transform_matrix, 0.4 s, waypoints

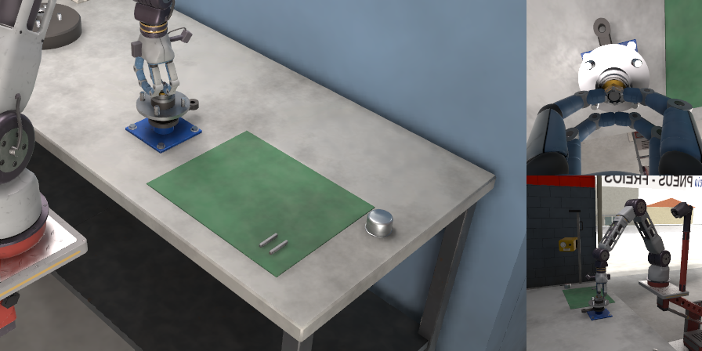R 748 154 113, 0 0 -100, -20 -98 0, 18, tips 18 -16 131, 18 18 131, -18 5 130, -18 -5 129. Base. Camera -210 -1051 1049, 59 53 -61, 70 -72 5
matrix: 0.979 -0.203 -0.003 0.748 -0.203 -0.979 -0.001 0.154 -0.003 0.002 -1.000 0.113; gripper: 0.018; thumb: 0.018 -0.016 0.131; index: 0.018 0.018 0.131; middle: -0.018 0.005 0.130; ring: -0.018 -0.005 0.129
base: 0.000 0.000 0.000

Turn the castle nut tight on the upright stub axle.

matrix: 0.891 -0.454 -0.004 0.750 -0.454 -0.891 -0.002 0.158 -0.002 0.003 -1.000 0.113; gripper: 0.003; thumb: 0.018 -0.001 0.122; index: 0.018 -0.005 0.117; middle: -0.018 -0.014 0.116; ring: -0.018 0.014 0.116
